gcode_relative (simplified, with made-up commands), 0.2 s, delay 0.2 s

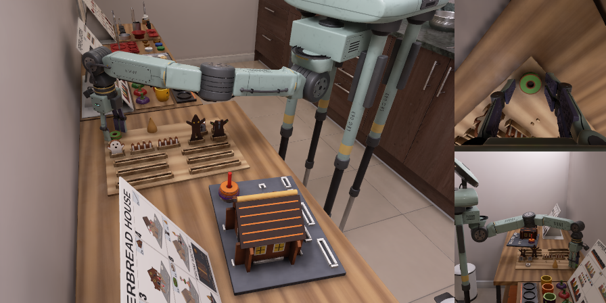R 777 -350 33, 0 0 -100, -89 -45 0, 56. Base. Camera 1081 579 618, -53 -61 -59, -77 64 3

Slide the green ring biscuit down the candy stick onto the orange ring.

G91 G1 X-0.1 Y-0.2 Z-0.6 A0.0 B0.0 C0.0 S38.6
